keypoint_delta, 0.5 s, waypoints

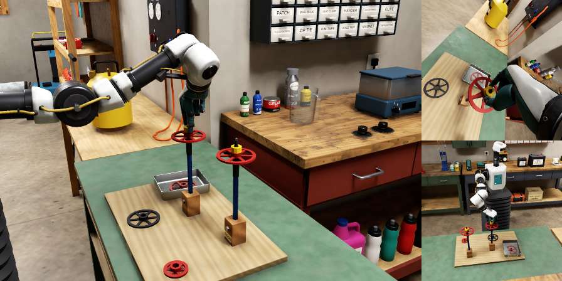R -68 348 1037, -1 100 0, -27 0 96, 14, tips 15 26 125, 15 67 125, 6 43 74, -10 40 66, -22 39 60. Base. Camera 650, 0 35 94, 100 1 0

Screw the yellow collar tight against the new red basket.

R499500499492501513512501488t502519495i503482494m500500496r500500496l501501497 B500500500
